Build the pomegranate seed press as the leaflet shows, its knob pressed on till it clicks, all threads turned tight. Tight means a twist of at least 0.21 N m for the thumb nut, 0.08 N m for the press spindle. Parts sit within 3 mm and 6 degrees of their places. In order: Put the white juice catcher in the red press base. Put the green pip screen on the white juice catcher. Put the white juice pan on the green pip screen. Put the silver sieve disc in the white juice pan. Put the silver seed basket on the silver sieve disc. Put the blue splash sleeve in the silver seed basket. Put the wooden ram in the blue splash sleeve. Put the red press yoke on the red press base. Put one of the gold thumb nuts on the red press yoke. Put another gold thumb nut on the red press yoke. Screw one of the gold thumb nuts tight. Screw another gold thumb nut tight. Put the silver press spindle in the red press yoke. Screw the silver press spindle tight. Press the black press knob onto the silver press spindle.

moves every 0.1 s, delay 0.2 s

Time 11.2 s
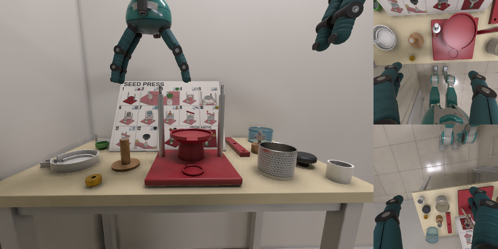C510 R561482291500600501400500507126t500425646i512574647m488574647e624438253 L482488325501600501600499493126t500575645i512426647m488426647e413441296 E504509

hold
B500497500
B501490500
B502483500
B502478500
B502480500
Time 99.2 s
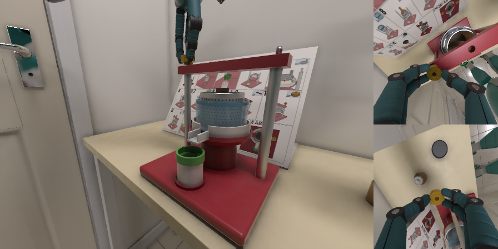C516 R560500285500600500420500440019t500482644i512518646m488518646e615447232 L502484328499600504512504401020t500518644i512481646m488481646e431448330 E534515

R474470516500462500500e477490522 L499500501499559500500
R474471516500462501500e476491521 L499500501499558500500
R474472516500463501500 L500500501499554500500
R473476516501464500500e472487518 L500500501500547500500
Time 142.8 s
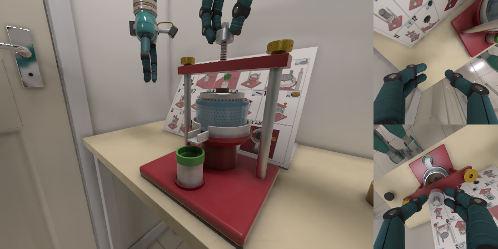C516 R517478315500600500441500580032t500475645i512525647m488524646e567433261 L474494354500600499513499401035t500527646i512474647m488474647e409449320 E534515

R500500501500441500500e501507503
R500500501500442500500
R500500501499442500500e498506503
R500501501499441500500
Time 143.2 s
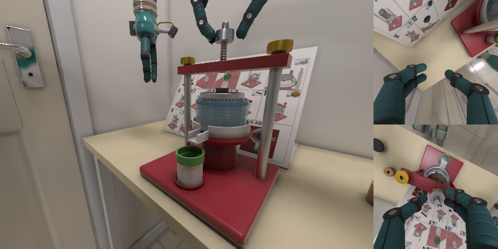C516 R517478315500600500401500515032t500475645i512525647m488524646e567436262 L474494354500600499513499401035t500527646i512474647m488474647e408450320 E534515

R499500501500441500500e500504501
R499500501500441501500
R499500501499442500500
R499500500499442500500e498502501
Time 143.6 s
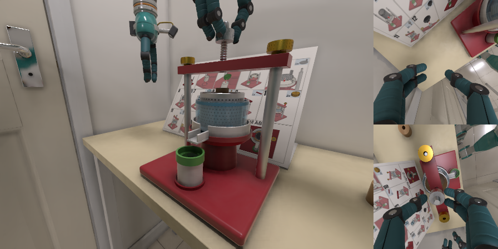C516 R517478316500600500434500425032t500475645i512525647m488524646e567439263 L474494354500600499513499401035t500527646i512474647m488474647e409449320 E534515

R499500500500442501500t500502500i500497500m500498500e501495498
R499500500500448501500t500504500i500495500m500495500
R499500500500457500500t500504500i500495500
R500500500500473500500t500504500i500495500m500495500
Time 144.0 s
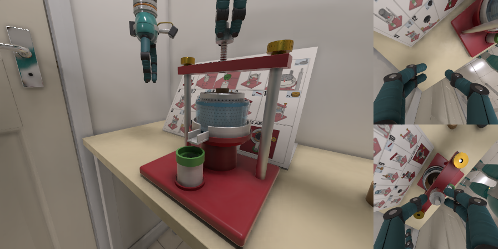C516 R516478316500600500513500401029t500477645i512522647m488522646e566439263 L474494354500600499513499401035t500527646i512474647m488474647e408449320 E534515

R500500500500491500500t500504500i500499500m500500501
R501500501500515500500t500502500m500501500e500495498
R501501501500536500500t500503499i500495499m500496499
R501501500501550499500t500508497i500491497m500491497
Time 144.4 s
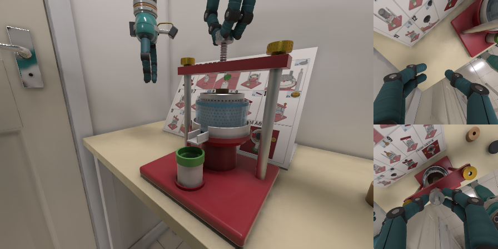C516 R516478316500600500527500404024t500480646i512521647m488521647e566440264 L474494354500600499513499401035t500527646i512474647m488474647e409449320 E534515

R501501500501556499500t500512495i500488496m500487495e501494497
R501501500500558500500m500488496
R501500500500559500500t500512496
R501500500500559500500e500492497
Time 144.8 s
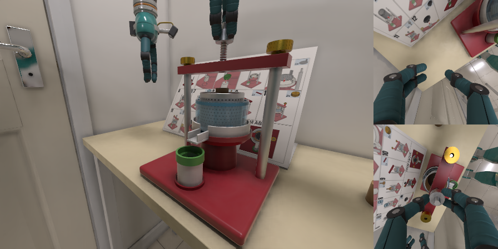C516 R517478316501600500458500409021t500481645i512519647m488519646e566438263 L474494354500600499513499401035t500527646i512474647m488474647e409449320 E534515

R500500499501558500500
R500500499501558499500e500491496
R500500500500559500500
R500500500500559500500e499491496
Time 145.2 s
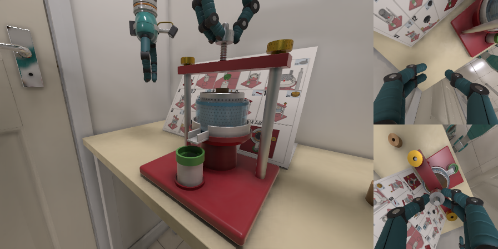C516 R517479315500600500403500475021t500481645i512519647m488519646e567435262 L474494354500600499513499401035t500527646i512474647m488474647e409449320 E534515

R500500499500559500500
R500501500501559499500
R500501500501559499500e497490495
R500500500500559500500
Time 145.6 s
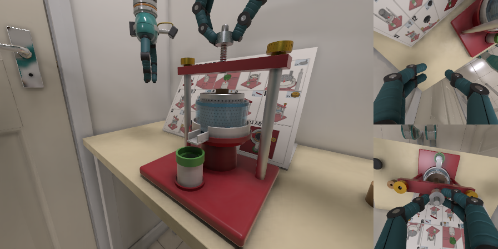C516 R517479315500600500420500560021t500481645i512519647m488519646e566432260 L474494354500600499513499401035t500527646i512474647m488474647e408449320 E534515

R500500500500558500500e496490495
R499501500501558500500
R499501500501559499500e495489495
R500500500500559499500
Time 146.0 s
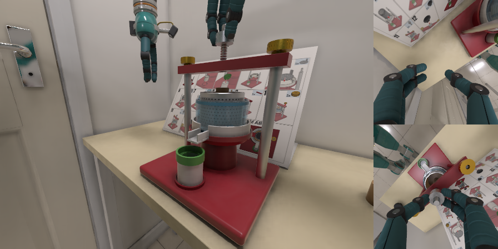C516 R517479315500600500496500600021t500480645i512519646m488519646e565427258 L474493354500600499513499401035t500527646i512474647m488474647e409449320 E534515

R500501501500559500500e493489495
R500501501501559500500
R500500501501558499500
R500501501500557500500e490490495
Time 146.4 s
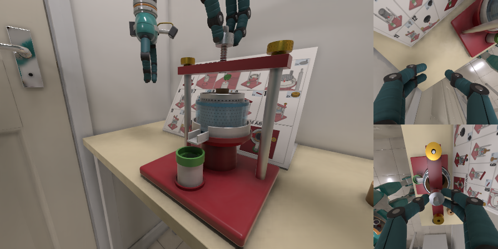C516 R516480315500600500576500565021t500480645i512518646m488519646e562423256 L474494354500600499513499401035t500527646i512474647m488474647e409449320 E534515

R500501501500556500500t500512496i500492498m500491498e494494497
R500500501500554499500t500505498i500496499m500496499e501503502
R500501501500550499500t500499500i500501500m500500499
R501501501501534500500t500498500i500501500m500501500
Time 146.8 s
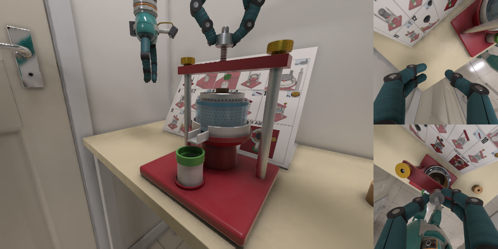C516 R516480315500600500599500485021t500480645i512519647m488519647e559419254 L474494354500600499513499401035t500527646i512474647m488474647e409450320 E534515

R500500500501514500500t500497500i500503500m500503500
Rt500496500i500504500m500504500
Rt500497500
hold
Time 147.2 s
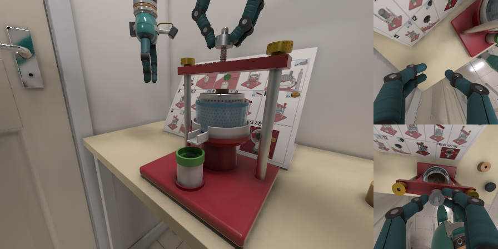C516 R516480315500600500585500447027t500477645i512521647m488522647e559419254 L474494354500600499513499401035t500527646i512474647m488474647e409449320 E534515

R500500500499485500500
R499500500499465500500i500501500
R500500500500452500500
R500500499500445501500e507509504
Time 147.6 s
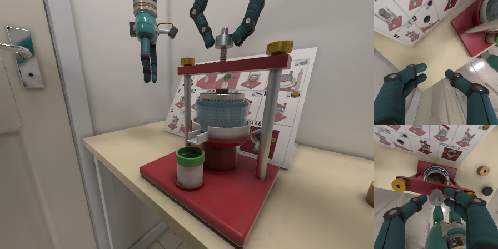C516 R516480315500600499595500470032t500475645i512524647m488524647e560421255 L474494354500600499513499401035t500527646i512474647m488474647e409449320 E534515

R500500499500442501500
R500500499500442500500
R500499499499442500500e505509504
R500500499499441500500
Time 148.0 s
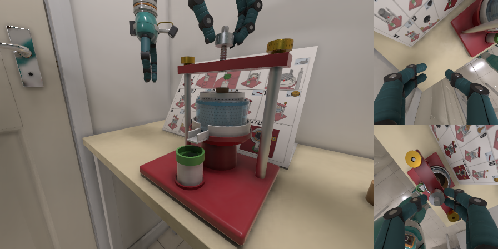C516 R516480315500600500585500552032t500475645i512524647m488524647e564426258 L474493354500600499513499401035t500527646i512474647m488474647e409449320 E534515

R501500500500441501500e505508504
R501500500500442501500
R501499500500442500500
R501500500499441500500e502510504
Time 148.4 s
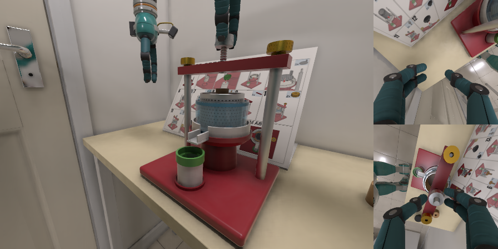C516 R516480315500600500524500597032t500475645i512524647m488524647e565429259 L474494354500600499513499401035t500527646i512474647m488474647e409449320 E534515

R501500500499441500500
R501500500499442501500e502506502
R500500500500442501500
R500500501500441500500
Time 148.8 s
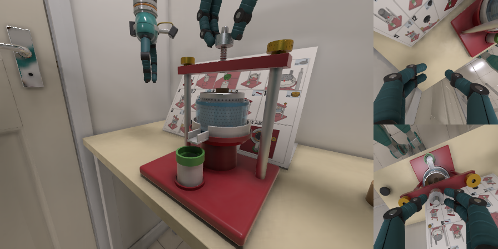C516 R517480315500600499439501579032t500475645i512524647m488524647e567433261 L474494354500600499513499401035t500527646i512474647m488474647e409449320 E534515

R500501501499441500500
R500500502499441500500e499506502
R500500501500441501500
R500499501500442501500
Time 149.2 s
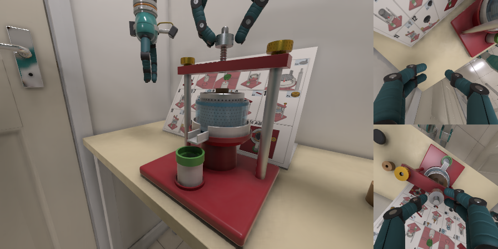C516 R517480315500600499400500491032t500475645i512524647m488524647e567437262 L474494354500600499513499401035t500527646i512474647m488474647e409449320 E534515

R500501501500442500500e499507503
R499500501500441500500
R498500500500441500500e498503502
R499500500499442500500t500502500i500498500m500498500
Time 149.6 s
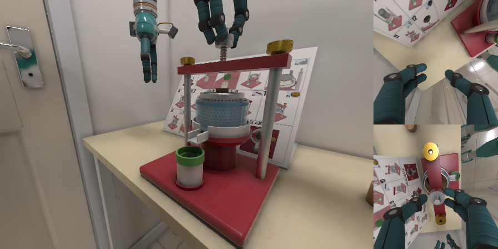C516 R517480316500600500444500417032t500475645i512524647m488524647e567440264 L474494354500600499513499401035t500527646i512474647m488474647e409449320 E534515

R499500500499445500500t500505500i500494500m500495500
R499500500500450501500e501504501
R500500500500466501500t500505500i500494500m500495500
R500500500500486500500t500505500i500500499m500495500
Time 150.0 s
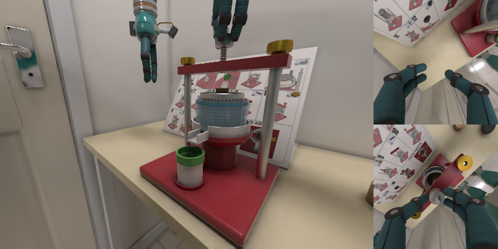C516 R516480316501600499515499401027t500478645i512522647m488522647e566442264 L474494354500600499513499401035t500527646i512474647m488474647e409449320 E534515

R500501501500511500500t500503499i500496498m500498499e499495499
R500501501500534500500t500508497i500492497m500494498e500488496
R501501500500549499500i500490497m500493497
R501500500500556499500t500508497e501490495
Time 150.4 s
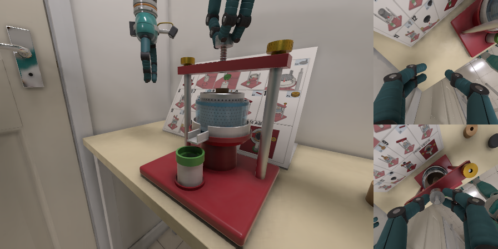C516 R516480316500600499521499402023t500481646i512521647m488520647e566441264 L474494354500600499513499401035t500527646i512474647m488474647e409449320 E534515

R501500500501558500500t500509496m500492497
R501501499501558499500t500511496i500490497
R501500499500559499500t500512495i500489497m500491497e500494497
R501500499500559500500i500490497
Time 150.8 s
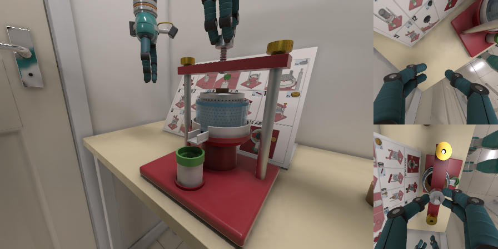C516 R517480316500600500441500419022t500481645i512520646m488519646e567437262 L474494354500600499513499401035t500527646i512474647m488474647e408449320 E534515

R500500499500559500500e500491496
R500500499500558499500
R499500499501558499500
R499500499501559500500e499491496
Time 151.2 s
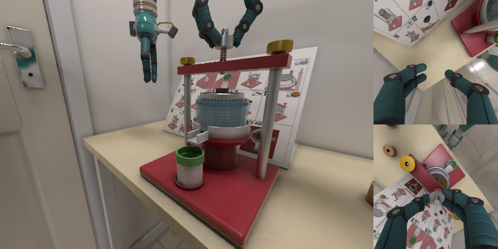C516 R517481315500600499400501507021t500481645i512519646m488518646e566433261 L474494354500600499513499401035t500527646i512474647m488474647e408449320 E534515

R499500499500558500500
R499500499500557499500
R499500499500557499500
R498501499501557500500
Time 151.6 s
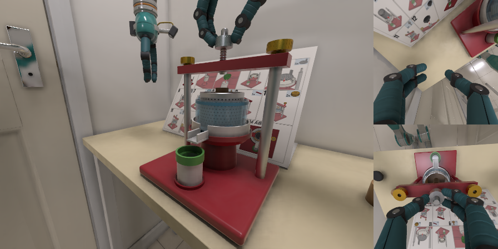C516 R517480315500600499433501574021t500480645i512519646m488518646e566431260 L474494354500600499513499401035t500527646i512474647m488474647e409449320 E534515

R498501500501558500500e496490496
R498500500500559499500
R498500500500559499500e492489496
R498501501500558500500
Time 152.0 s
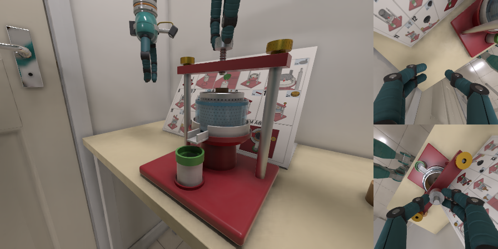C516 R516481315500600499526500597021t500481645i512519646m488518646e564426258 L474494354500600499513499401035t500527646i512474647m488474647e408449320 E534515

R498500501501558500500e493489495
R499500502501559499500
R499501502500559499500e490490495
R499501502500559500500m500493498
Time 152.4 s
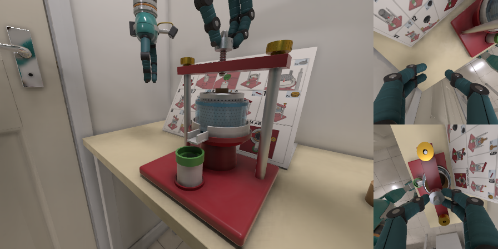C516 R516481315500600500586500551021t500481645i512519646m488518646e562423256 L474494354500600499513499401035t500527646i512474647m488474647e408449320 E534515

R500500502501556500500t500506498i500496499m500496499e497497499
R500500502501551499500t500499500i500499500m500499500e502503501
R500500502500536499500t500498500i500501500m500501500
R500500501500516500500t500497500i500502500m500502500
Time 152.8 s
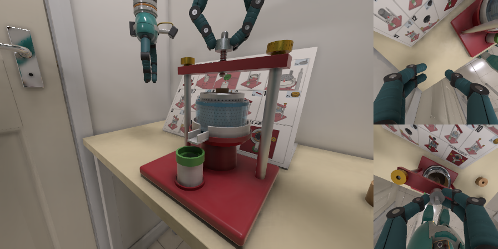C515 R516481315500600500595500468022t500481645i512520647m488519646e559420255 L474494354500600499513499401035t500527646i512474647m488474647e409449320 E534515

Rt500497500i500503500m500503500
Rm500502499
hold
R500501500500487500500t500499500i500501500m500501500
R500501500500467500500t500499500
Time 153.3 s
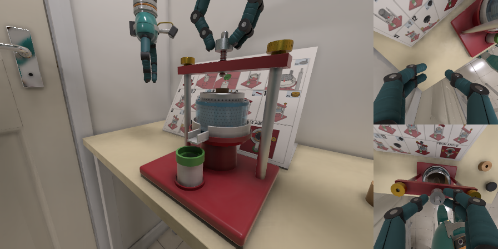C516 R516481315500600500585500447029t500476645i512523647m488523646e559420255 L474494354500600499513499401035t500527646i512474647m488474647e409449320 E534515

R500500499499452500500i500501500m500501501
R500500499499445500500t500499500e506509504
R500500499500443501500m500501500
R500500499500442501500
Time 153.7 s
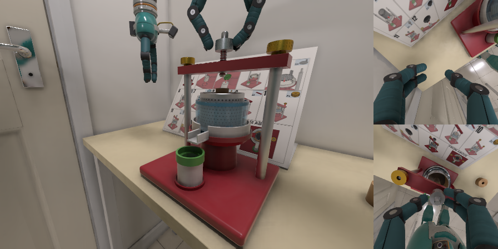C516 R516481315500600499599499487031t500476645i512524647m488524646e561423257 L474494354500600499513499401035t500527646i512474647m488474647e409449320 E534515

R501500499500441500500e506509504
R501500499500441500500
R501500500499442501500e505509503
R501501500499442500500
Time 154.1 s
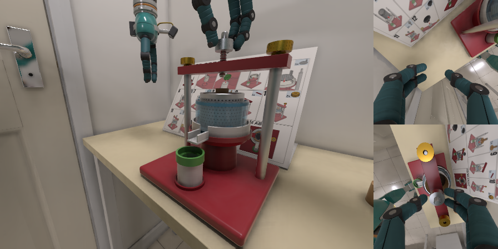C516 R516482315501600500573500569032t500475645i512524647m488524647e564427258 L474494354500600499513499401035t500527646i512474647m488474647e408449320 E534515

R501500500500441500500
R501500500500441500500e504509503
R501500500499442501500
R501500500499442500500e502508503
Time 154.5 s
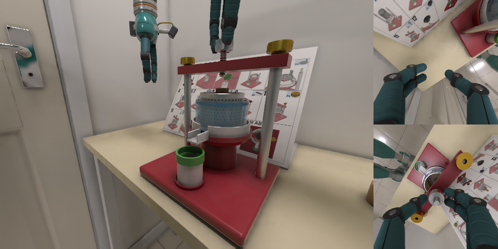C516 R516482315500600500492500600033t500475645i512524647m488525646e567432260 L474494354500600499513499401035t500527646i512474647m488474647e409449320 E534515

R501500501500441500500
R500500501500441500500e500506503
R500501501499442500500
R500500501499442500500
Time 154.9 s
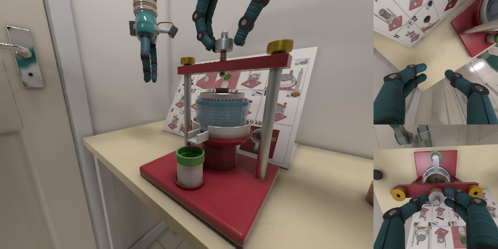C516 R517481315500600500418500557033t500475645i512524647m488525646e568436262 L474494354500600499513499401035t500527646i512474647m488474647e409449320 E534515

R499500501499441501500e499507503
R500500501500441500500
R499500501500441500500
R499500501500441500500e499505502
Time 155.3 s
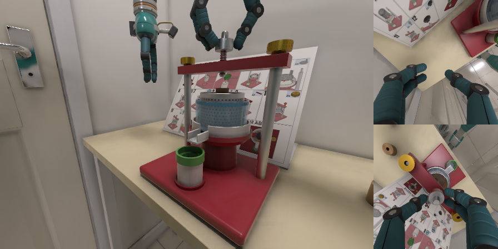C516 R517482315500600500408500461033t500475645i512524647m488525646e568440263 L474494354500600499513499401035t500527646i512474647m488474647e409449320 E534515

R499500501500442500500
R499500500499442500500i500498499m500499500
R499501500499444500500t500504500i500494499m500495500e499504501
R499500500500448501500i500495500
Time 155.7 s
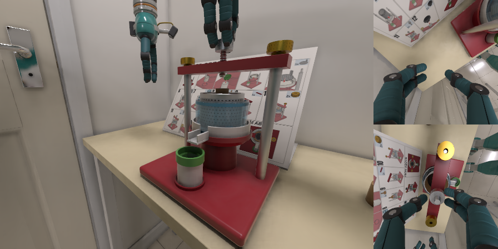C516 R517482316500600500462500408033t500475645i512524647m488525646e567442264 L474494354500600499513499401035t500527646i512474647m488474647e409449320 E534515

R499499500500463501500t500504500i500496500m500495500
R500500500500484500500t500504500i500501500m500495500
R500500501500509499500t500504501m500501500
R501501501500533500500t500499500i500498499m500499499
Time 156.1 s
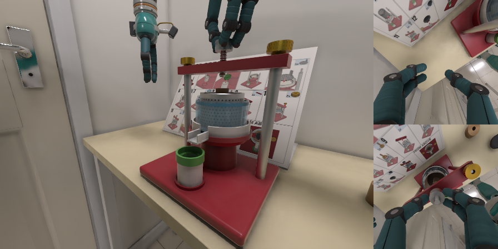C516 R516482316500600500536500407025t500479645i512521647m488520647e567444265 L474494354500600499513499401035t500527646i512474647m488474647e409449320 E534515

R501501500500548500500t500504498i500493498m500494498e502496498
R502501500500555500500t500508496i500490497m500490497
R501500500501558499500t500512495i500490497m500489497e501492497
R501500500501558499500
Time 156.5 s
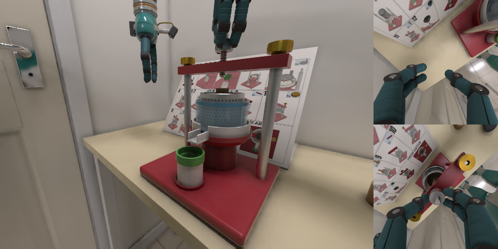C516 R516482316500600499494500400024t500480645i512521646m488520646e567443264 L474494354500600499513499401035t500527646i512474647m488474647e409449320 E534515

R501500500500558500500
R501500499500559500500e501493497
R500500499500559499500t500512496
R500500499501559499500
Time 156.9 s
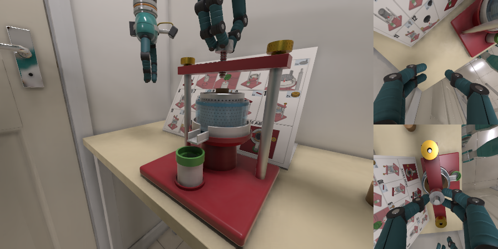C516 R517482316500600500413500450021t500481645i512520646m488518646e568440263 L474494354500600499513499401035t500527646i512474647m488474647e409449320 E534515

R500500499501559500500e501492497
R500500499500558500500
R499500499500558500500
R499501499501559500500e499491497
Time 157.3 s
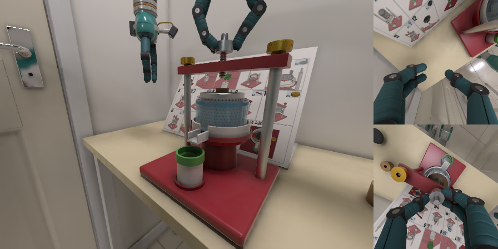C516 R517482315500600500403500526021t500480645i512519646m488518646e568437262 L474494354500600499513499401035t500527646i512474647m488474647e408449320 E534515

R498501499501559500500
R498500499500559499500e495490497
R498501500500558500500
R498501500500558500500e496490496
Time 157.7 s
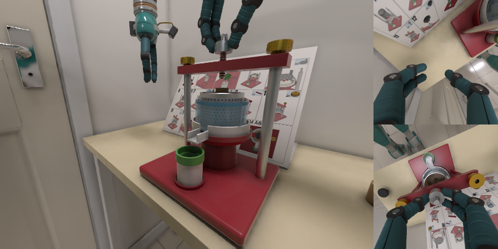C516 R517482315500600500460500591021t500480645i512519646m488518646e568434261 L474494354500600499513499401035t500527646i512474647m488474647e409449320 E534515

R498500501500559500500
R498501501500559500500
R498501501501558500500e495489496
R499501501501558499500
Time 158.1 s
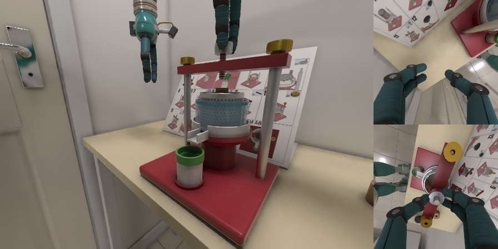C516 R516483315500600499546500589021t500480645i512519646m488518646e566430259 L474494354500600499513499401035t500527646i512474647m488474647e408449320 E534515

R499501502500559499500
R499501502500559500500i500493498e492490496
R500501502501556500500t500506498i500496499m500496499
R500501502501552499500t500499500i500499500m500499500
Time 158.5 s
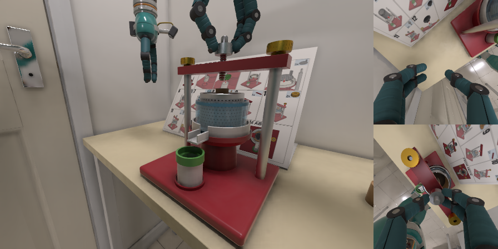C515 R516483315501600499598500521021t500481645i512519646m488518646e563426258 L474494354500600499513499401035t500527646i512474647m488474647e409449320 E534515

R500500502500536499500t500498500i500501500m500501500
R500500502500516500500t500497500i500503500m500502500
Rt500497500i500503500m500503500
Rt500497500
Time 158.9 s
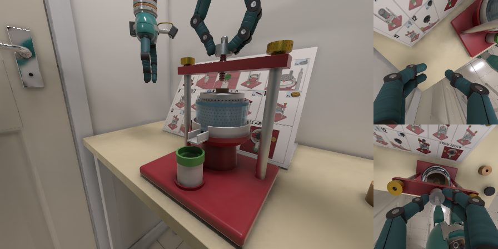C516 R516483315501600500587499450024t500479645i512521646m488520647e561422256 L474494354500600499513499401035t500527646i512474647m488474647e409449320 E534515

Rm500501499
R500501499500491500500
R500500499500477500500i500499500e502501500
R500500499500462500500i500500499m500501500
